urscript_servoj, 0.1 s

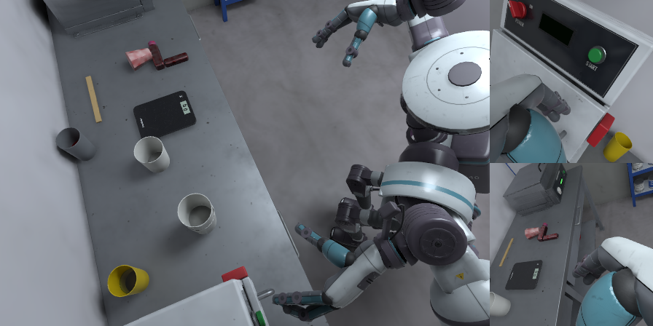R joints 155 46 -55 138 -80 104 -13, 459 -44 388, 39 72 -58, 66 -66 -37, 119, tips 21 -14 152, 30 130 154, 6 130 155. L joints 104 130 -16 143 89 -89 137, 374 506 377, 80 2 -60, 7 -100 6, 119, tips 21 13 152, 30 -130 154, 6 -130 154. Torso joints 292. Camera 426 570 1005, 18 -34 -92, -92 -39 -4
servoj([2.7140, 0.7958, -0.9584, 2.4016, -1.3981, 1.8101, -0.2337]) # right
rq_move(0) # right
set_thumb([0.021, -0.014, 0.152]) # right
set_index([0.030, 0.130, 0.154]) # right
set_middle([0.006, 0.130, 0.155]) # right
servoj([1.8134, 2.2683, -0.2879, 2.4987, 1.5511, -1.5508, 2.3966]) # left
rq_move(0) # left
set_thumb([0.021, 0.013, 0.152]) # left
set_index([0.030, -0.130, 0.154]) # left
set_middle([0.006, -0.130, 0.154]) # left
set_torso([0.292])

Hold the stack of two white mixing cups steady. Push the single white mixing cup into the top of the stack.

sync()
